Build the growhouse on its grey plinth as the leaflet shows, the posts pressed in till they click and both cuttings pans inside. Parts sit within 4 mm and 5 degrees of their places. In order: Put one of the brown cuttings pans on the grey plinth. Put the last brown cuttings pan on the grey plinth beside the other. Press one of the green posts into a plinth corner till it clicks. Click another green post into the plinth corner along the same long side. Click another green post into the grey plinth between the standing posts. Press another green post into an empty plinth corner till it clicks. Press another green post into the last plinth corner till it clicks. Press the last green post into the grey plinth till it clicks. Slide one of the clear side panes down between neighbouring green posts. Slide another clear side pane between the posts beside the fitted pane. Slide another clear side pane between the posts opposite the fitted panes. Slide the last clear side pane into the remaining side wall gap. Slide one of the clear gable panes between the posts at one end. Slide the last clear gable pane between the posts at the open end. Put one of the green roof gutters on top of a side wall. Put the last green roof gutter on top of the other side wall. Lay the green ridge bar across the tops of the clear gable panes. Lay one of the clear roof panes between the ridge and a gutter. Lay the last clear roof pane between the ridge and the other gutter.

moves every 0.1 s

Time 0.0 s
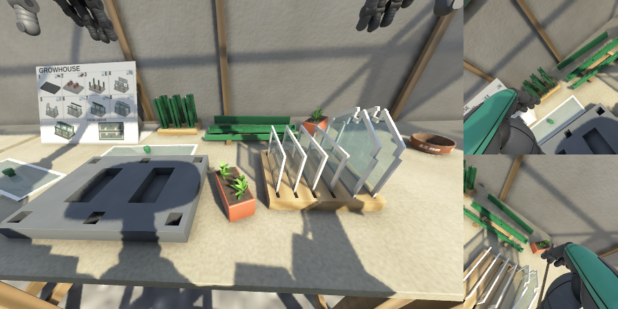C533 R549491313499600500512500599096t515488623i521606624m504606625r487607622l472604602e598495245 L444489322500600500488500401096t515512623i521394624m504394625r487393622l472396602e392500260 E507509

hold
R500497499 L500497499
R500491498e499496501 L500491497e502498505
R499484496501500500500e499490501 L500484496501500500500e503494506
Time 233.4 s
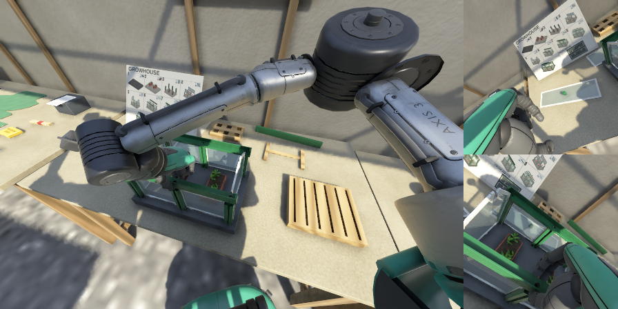C544 R464582312497600500531501595019t515528625i524562626m506563625r490543555l478542551e537513309 L363544316500600501488501401019t515477624i515430625m507456574r490460566l479461559e372543225 E486537

R500503497
R499503496
R499502497
R500502499
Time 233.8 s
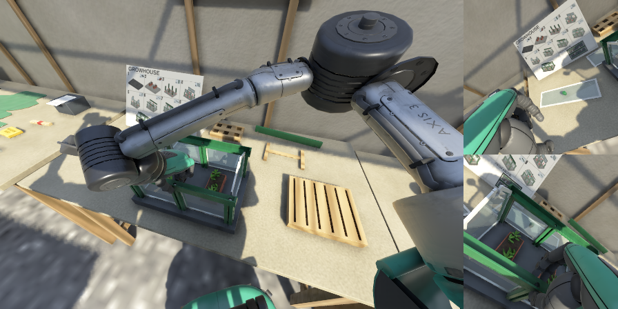C544 R464583311497600500531501595019t515529625i524562626m506563626r490543555l478542551e537513309 L363544316500600501488501401019t515477624i515430625m507456574r490460566l479461559e372543225 E486537

R501502501
hold
hold
hold
Rt501507498i499495498m500498499
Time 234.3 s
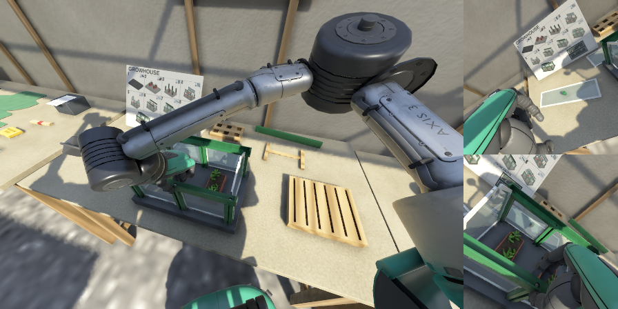C544 R464584311497600500531501595019t515528625i524562626m506563626r490543555l478542551e537513309 L363544316500600501488501401019t515477624i515430625m507456574r490460566l479461559e372543225 E486537

Rt500501500i500500501m500499500
Rt500499500i500501500m500501500
Rt500499500i500502500m500502500
Rt500498500i500502499m500503500
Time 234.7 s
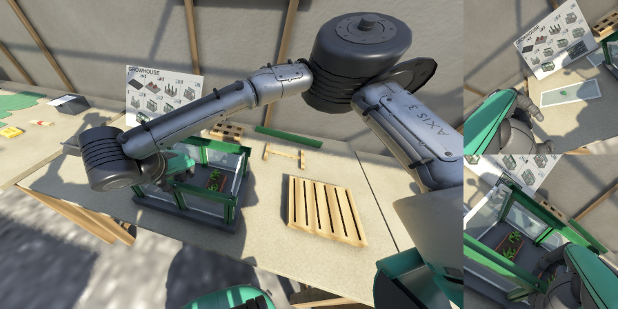C544 R464584311497600500531501595024t515526625i524564626m506565626r490543555l478542551e537513309 L363544316500600501488501401019t515477624i515430625m507456574r490460566l479461559e372543225 E486537

Rt500498500i500503500m500503500
Rt500494500i500508500m500507500r500498504l500499503
Rt500496500m500505500
Ri499504500r500498507l501498506
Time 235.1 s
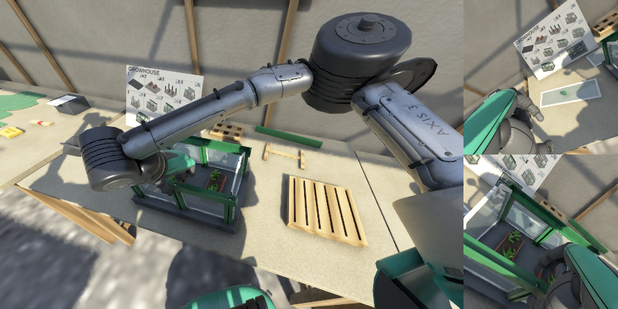C544 R464584311497600500531501595035t515521625i524571626m506571626r490541559l478541553e537513309 L363544316500600501488501401019t515477624i515430625m507456574r490460566l479461559e372543225 E486537

Rt500500499r500500504l501499504
Rr500500504l500500503
Rl500500502
R500495500r500500502
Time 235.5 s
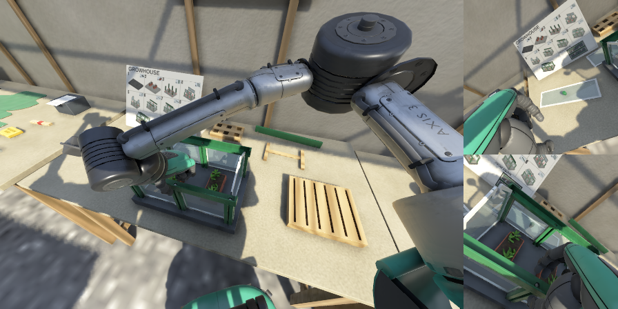C544 R464584311497600500531501595035t515522624i524571626m506571626r490541564l478540558e537513309 L363544316500600501488501401019t515477624i515430625m507456574r490460566l479461559e372543225 E486537

R500487500r500500502
R504481504t500504500i500496499m500496499r500499502l501499502e507490498
R510479510m500497499r500499501l501500501e516488499
R519482521t500501501i500497500m500498500l501500501e524490500
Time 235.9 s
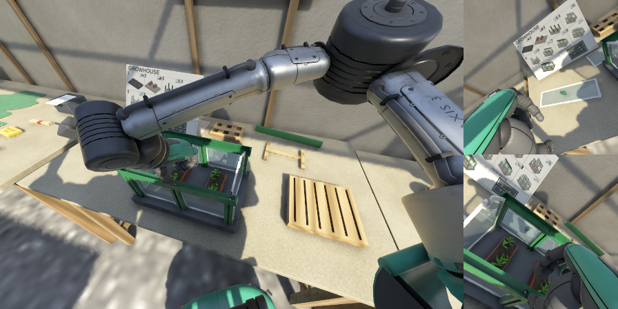C544 R467576314496600500531501595028t515525624i524568625m506569625r490540566l479539559e541510309 L363544316500600501488501401019t515477624i515430625m507456574r490460566l479461559e372543225 E486537

R528488531t501500500
R534493537500501500500t501505499i500498500m500497500r500500499l500500499
R537496539t500502500i500499500m500499500r500500501l500499500
R536496540500501499500t500506499i500497499m500498499r500500499l500500499
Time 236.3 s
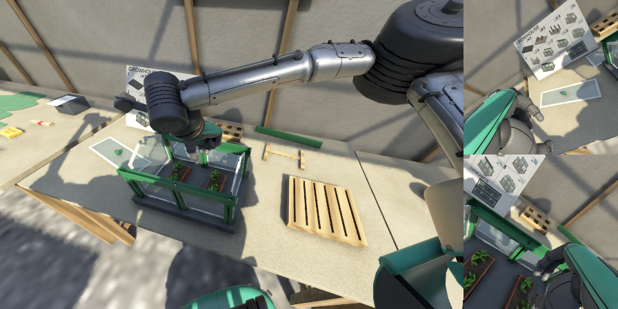C544 R481573330497600499532502595025t515527624i524567625m506567625r490540566l479539559e557509309 L363544316500600501488501401019t515477624i515430625m507456574r490460566l479461559e372543225 E486537

R536497539500501499500t499499500i500501500m500501500r500500501l500500501e536502496
R536498538e533501494
R537498539501502500500e531502493
R537499539
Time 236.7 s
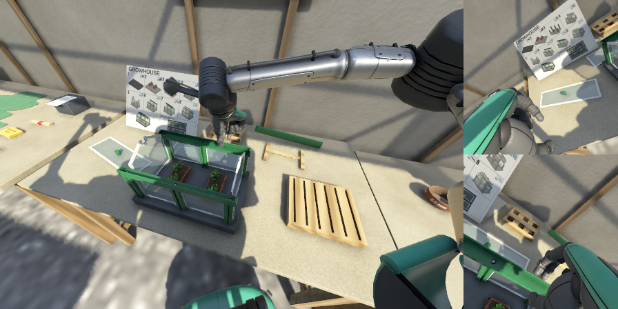C544 R497573347497600500534501594026t515527624i524567625m506568625r490540566l478539560e571510307 L363544316500600501488501401019t515477624i515430625m507456574r490460566l479461559e372543225 E486537

R536500538500501499500
R536501538500501499500
R537503538
R537504537501502500500e517506494
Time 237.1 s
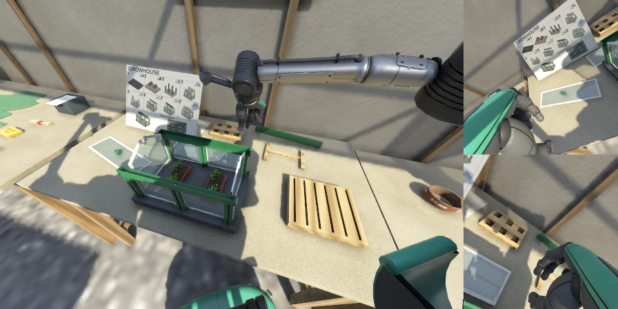C544 R513574363498600499535502594026t515527624i524567625m506568625r490540566l478539560e582514304 L363544316500600501488501401019t515477624i515430625m507456574r490460566l479461559e372543225 E486537

R538506536e515505494
R538509535
R539514534500501499500
R538517532500502499500
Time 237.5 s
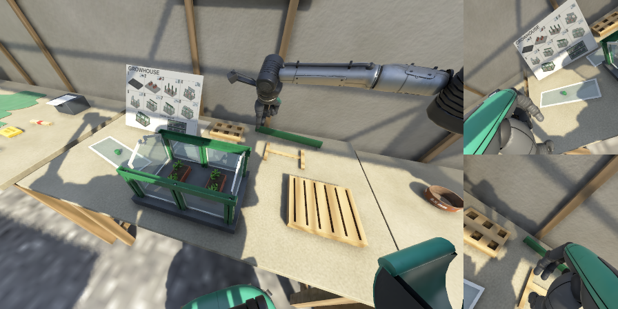C544 R530578378499600499537502593026t515526624i524567625m506568625r490540566l478539560e588518302 L363544316500600501488501401019t515477624i515430625m507456574r490460566l479461559e372543225 E486537

R538519530e507509498
R538521530501501500500
R538521529
R538524528501501499500
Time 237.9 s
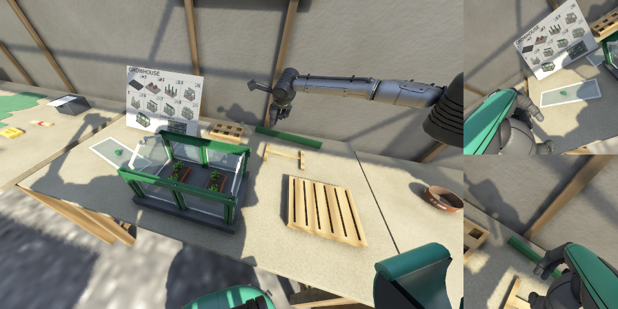C544 R546588390499600499538501592026t515526624i524567625m506568625r490540566l478539560e590523302 L363544316500600501488501401019t515477624i515430625m507456574r490460566l479461559e372543225 E486537

R538524529501502499500
R537525528e495512505
R536525528e492512506
R535524527501501500500e489515508
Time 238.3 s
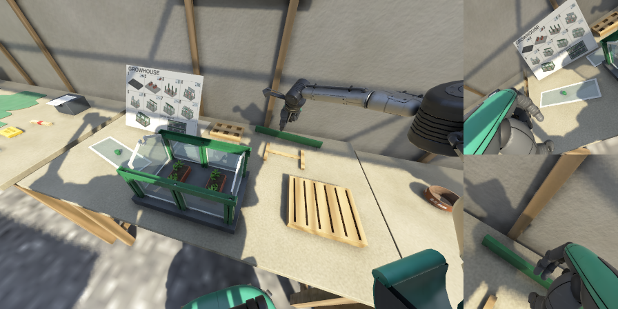C544 R563598402500600499540501592026t515526624i524567625m506568625r490540566l478539560e588528304 L363544316500600501488501401019t515477624i515430625m507456574r490460566l479461559e372543225 E486537

R534524525e487517508
R528521521
R520516516
R510510509
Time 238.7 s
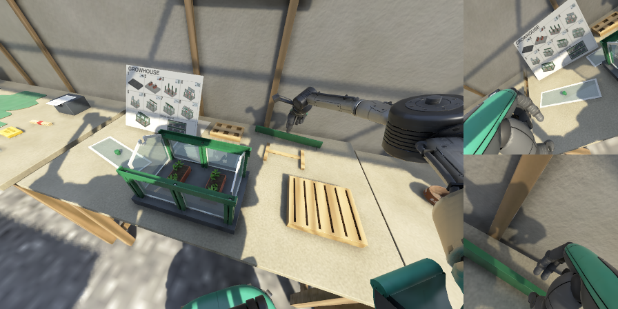C544 R574607410500600499540501592026t515526624i524567625m506568625r490540566l478539560e583535307 L363544316500600501488501401019t515477624i515430625m507456574r490460566l479461559e372543225 E486537

R503504503
R500501500500501500500
hold
hold
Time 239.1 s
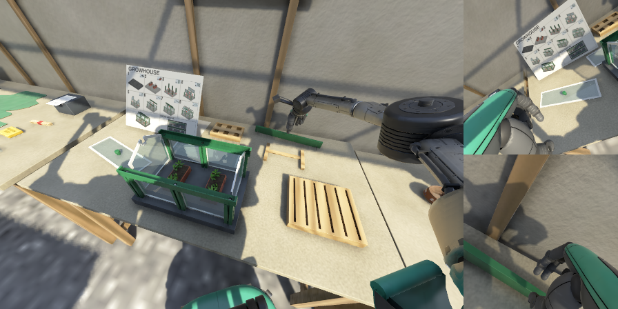C544 R574607410500600499541501591026t515526624i524567625m506568625r490540566l478539560e581537307 L363544316500600501488501401019t515477624i515430625m507456574r490460566l479461559e372543225 E486537

R500505499501500500500
R500510498502500499500
R500513498
R500513499
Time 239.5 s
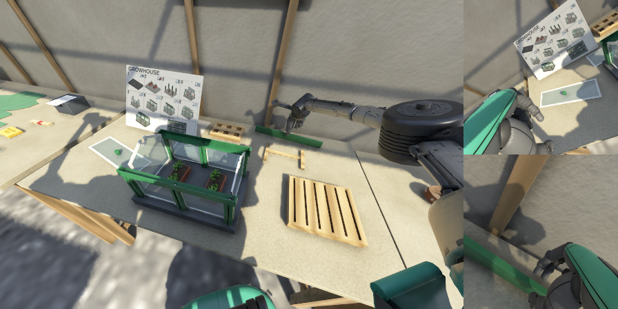C544 R574612410501600501541499591026t515526624i524567625m506568625r490540566l478539560e582538307 L363544316500600501488501401019t515477624i515430625m507456574r490460566l479461559e372543225 E486537

R500513499
R500511500
R500507500
hold
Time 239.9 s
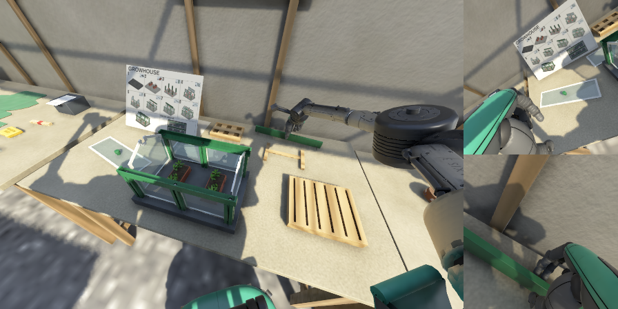C544 R574616410501600501541499591026t515526624i524567625m506568625r490540566l478539560e580540307 L363544316500600501488501401019t515477624i515430625m507456574r490460566l479461559e372543225 E486537

hold
Rt500501500i500497500m500498500
Rt500504500i500495500m500495500
Ri500495500
Ri500495500m500495500
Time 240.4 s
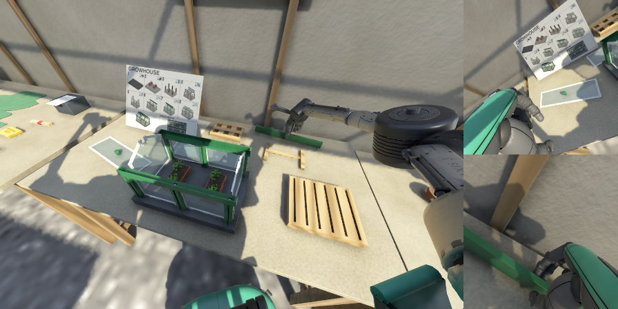C544 R574616410501600501541499591019t515529624i524563625m506564625r490540566l478539560e581540307 L363544316500600501488501401019t515477624i515430625m507456574r490460566l479461559e372543225 E486537

Rt500503500i500495500m500495500
Ri500495500m500495500
Rt500503500i500494500m500495500
Rt500503501i500494500m500495500
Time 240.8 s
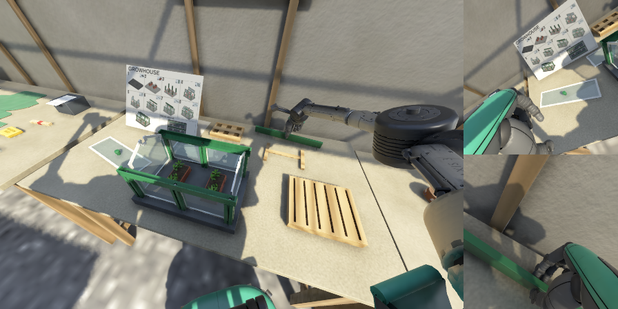C544 R574616410501600501541499591011t515532624i524558626m506558625r490540566l478539560e581540307 L363544316500600501488501401019t515477624i515430625m507456574r490460566l479461559e372543225 E486537

Rt500499501i500499500m500495500
Rt500503499i499498499m500499499r500500499l501500499
Rt501509497i499497498m500499498r500500497l501500498
Rt501514496i499495498m500498498l501500497
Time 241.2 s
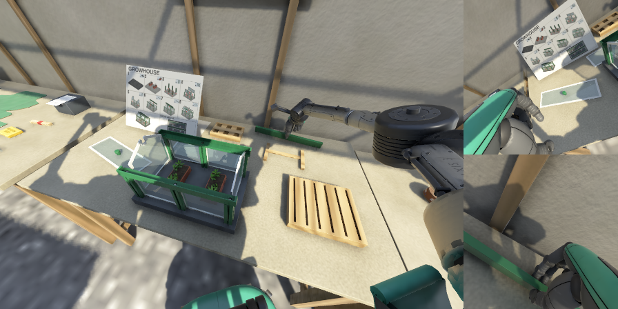C544 R574616410501600501541499591009t515532624i523556626m506557625r490540565l479539559e581540307 L363544316500600501488501401019t515477624i515430625m507456574r490460566l479461559e372543225 E486537

Rt501511496m500496498r500500497
Rt501511497i499493498m500494498r500500497l501500497
Rt501510497r500500497
Rr500500497l501500498
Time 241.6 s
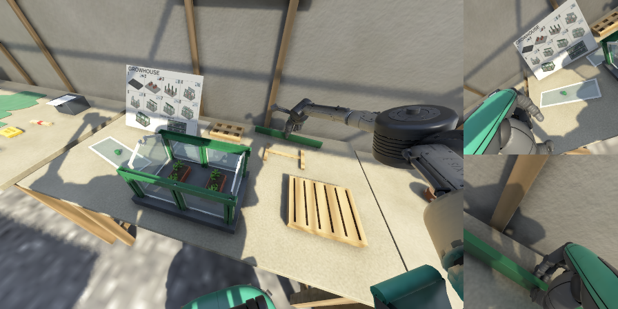C544 R574616410501600501541499591008t515534624i524556626m507557625r490540561l479539555e581540307 L363544316500600501488501401019t515477624i515430625m507456574r490460566l479461559e372543225 E486537

Rr500500497l500500498
R500498499
R498491498r500501497l500501498
R494483496
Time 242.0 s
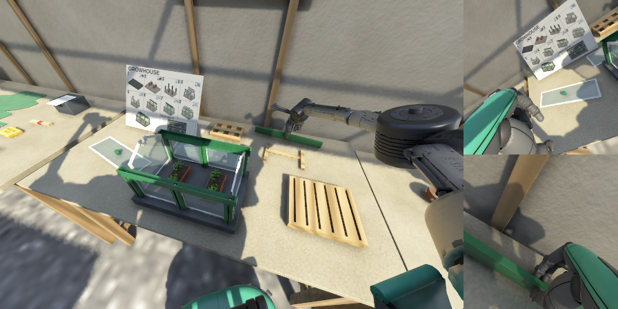C544 R574615409501600501541499591008t515534624i524556626m507557625r490540558l479539553e581540307 L363544316500600501488501401019t515477624i515430625m507456574r490460566l479461559e372543225 E486537

R483475488
R473471479r500501499l500501499e516477493
R466469475499499501500e514477493
R463469473498498501500e510479494
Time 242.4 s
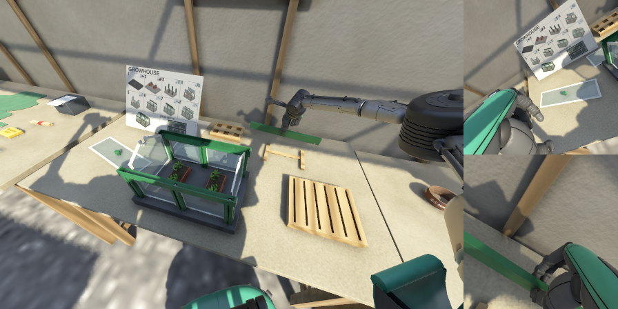C544 R564604403500600501541499591008t515534624i524556626m507557625r490541557l478541552e587531304 L363544316500600501488501401019t515477624i515430625m507456574r490460566l479461559e372543225 E486537

R462470472497498501500r499501499l500501499
R462469473497498501500
R462471472497499501500
R462471472497499501500
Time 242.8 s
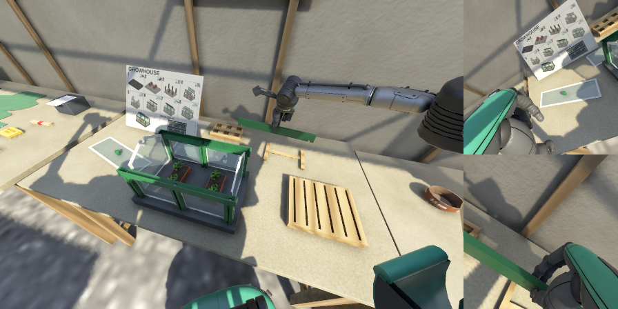C544 R548592391499600498538502592008t515534624i524556626m507557626r490542556l478542551e590525302 L363544316500600501488501401019t515477624i515430625m507456574r490460566l479461559e372543225 E486537

R461471471497498501500e496485500
R461471471497498501500e493483501
R461472471497498501500e491486503
R461472471497498501500e490487502
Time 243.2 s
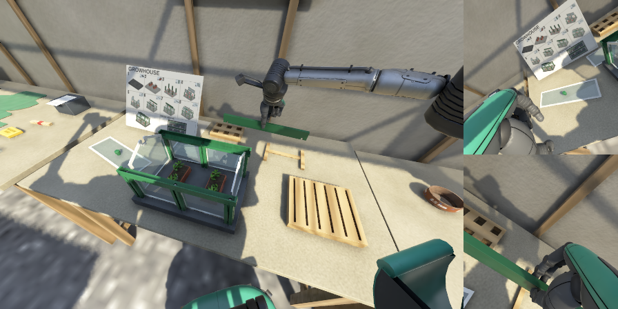C544 R531580379498600495536506593008t515534624i524556626m507557626r490542556l478542551e588519302 L363544316500600501488501401019t515477624i515430625m507456574r490460566l479461559e372543225 E486537

R461474469497498501500e487485503
R461475469497498501500
R460476469497498501500
R460478469497498501500
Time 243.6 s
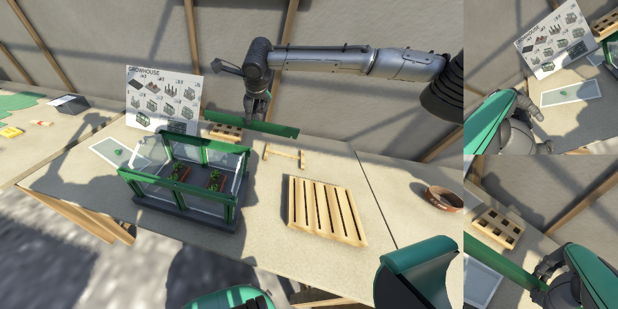C544 R514569366497600491533510594008t515534624i524556626m507557626r490542556l478542551e582513304 L363544316500600501488501401019t515477624i515430625m507456574r490460566l479461559e372543225 E486537

R460480469497498501500e479486504
R460483468e476486504
R459484468498499501500e473487504
R458487467497498501500e471489504
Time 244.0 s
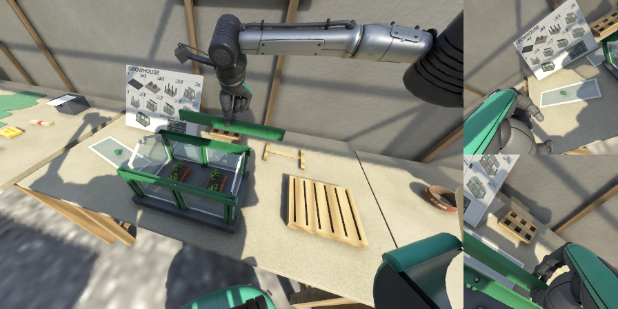C544 R497562352496599488531513594008t515534624i524556626m507557626r490542556l478542551e572507306 L363544316500600501488501401019t515477624i515430625m507456574r490460566l479461559e372543225 E486537

R458489467
R458493467498499500500
R459498469498499501500
R462502471498499501500
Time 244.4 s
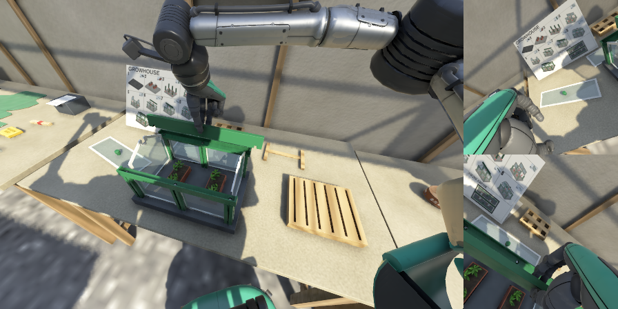C544 R479559339495599485529516594008t515534624i524556626m507557626r490542556l478542551e558505307 L363544316500600501488501401019t515477624i515430625m507456574r490460566l479461559e372543225 E486537

R472506479e476498500
R483508487499499501500
R493505494
hold
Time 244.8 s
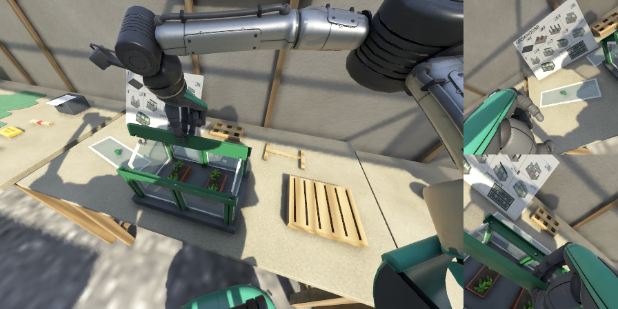C544 R470562332495599484528517594008t515534624i524556626m507557626r490542556l478542551e551505308 L363544316500600501488501401019t515477624i515430625m507456574r490460566l479461559e372543225 E486537

hold
hold
R500501501497501499500
R501503502495502499500
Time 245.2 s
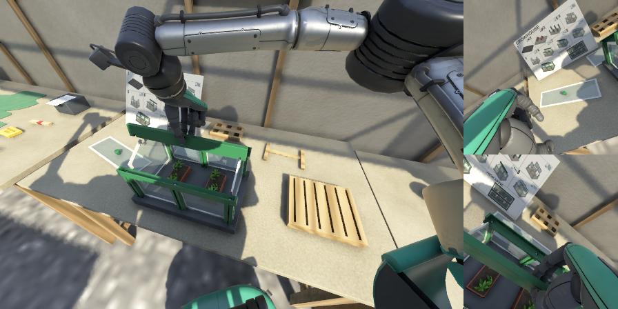C544 R470562332495598482529518594008t515534624i524556626m507557626r490542556l478542551e550505308 L363544316500600501488501401019t515477624i515430625m507456574r490460566l479461559e372543225 E486537

R501507501497502499500
R501510501t502510497m499494497r500501500
R501510500
R501509501
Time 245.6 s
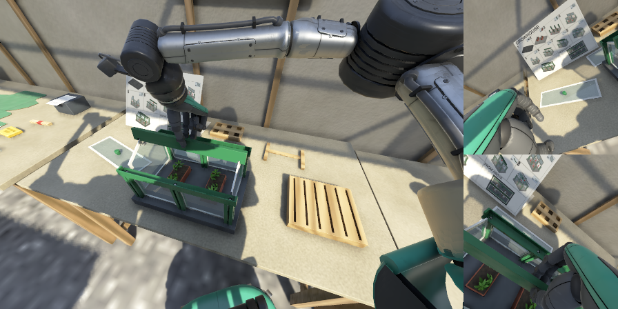C544 R470566333495598480531521593008t515534624i524556626m506556625r490543556l478542551e550507309 L363544316500600501488501401019t515477624i515430625m507456574r490460566l479461559e372543225 E486537

R501506504
R502503506
R501501503504500499500
R500501499509500498500
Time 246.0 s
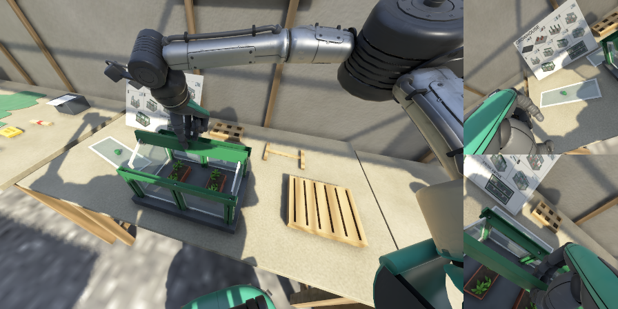C544 R471568334496598482531519593008t515533624i524555626m506556625r490543556l478542551e549508309 L363544316500600501488501401019t515477624i515430625m507456574r490460566l479461559e372543225 E486537

R499503496510500497500
R499505496509500497500
R499506496507500498500
R500506497504500499500e495496498
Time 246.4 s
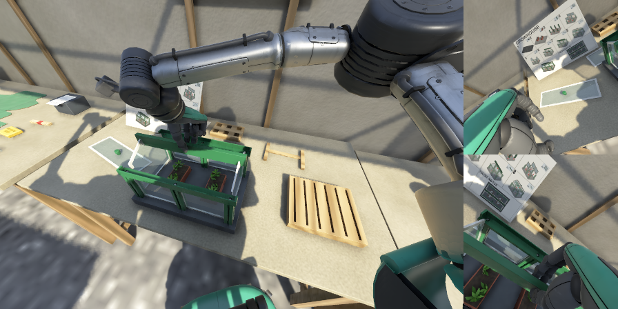C544 R470570333500600495531505595008t515533624i524556626m506556625r490543556l478542551e547507308 L363544316500600501488501401019t515477624i515430625m507456574r490460566l479461559e372543225 E486537

R500504498
hold
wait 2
Rt501506499i499497499m500497499
Rt501500500i500501500m500500501
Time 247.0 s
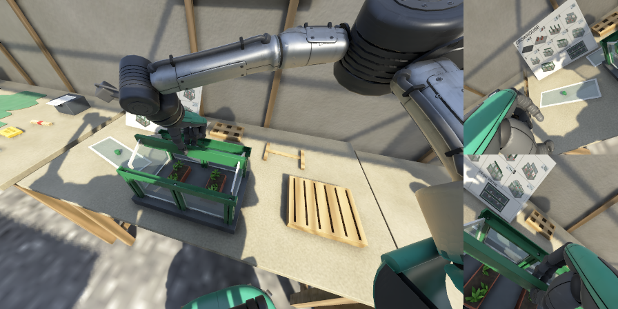C544 R470572333500600496531504595010t515532624i524557626m506557626r490543556l478542551e546506308 L363544316500600501488501401019t515477624i515430625m507456574r490460566l479461559e372543225 E486537

Rt500499500m500501500
Rt500498500i500502500m500502500
Rt500498500i500502500m500502499
Rt500497500i500503500m500503500
Rt500493500i500510500m500509500r500499502l500499503
Rt500496500r500498506
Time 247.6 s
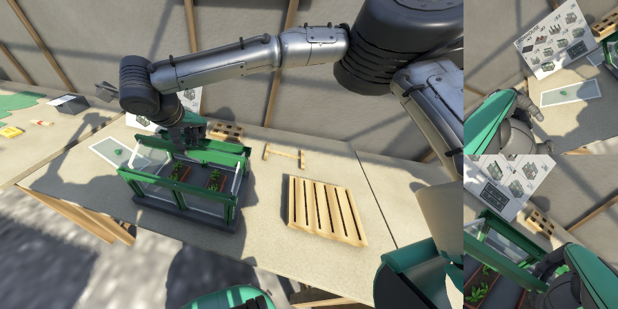C544 R470572333500600496531504595019t515528624i524561626m506562626r490542557l478542551e546506308 L363544316500600501488501401019t515477624i515430625m507456574r490460566l479461559e372543225 E486537

Rr500500505l501498506
Ri500502500r500499503l500499503
Rr500500502l500500503
Rr500500502l500500502
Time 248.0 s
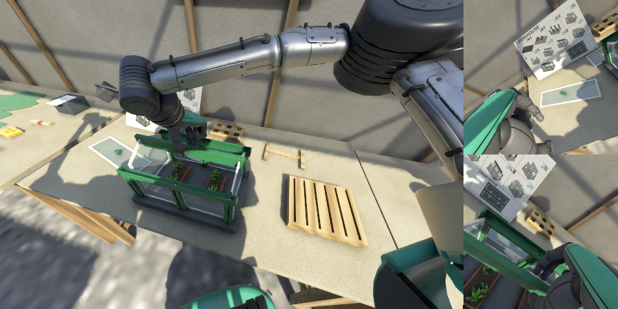C544 R470572333500600496531504595027t515526624i524568626m506567626r490541562l478540557e546506308 L363544316500600501488501401019t515477624i515430625m507456574r490460566l479461559e372543225 E486537

R500495500r500500502
R500487500r500500502
R501478507501498500500t500497500i500504500m500504500r500500502l501500501
R501474518501494500500r500500502
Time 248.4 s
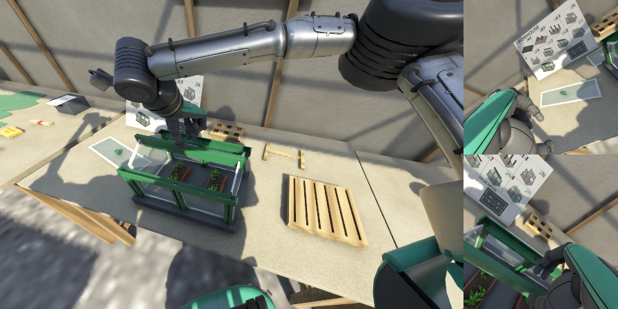C544 R470565335500600497529503596030t515524624i524570626m506569626r490541565l478540559e547504307 L363544316500600501488501401019t515477624i515430625m507456574r490460566l479461559e372543225 E486537

R501477532500489500500t500497500r500499501
R501485544500485500500r500499501l500499501
R502495549501482500500e511506503
R503504548501481501500
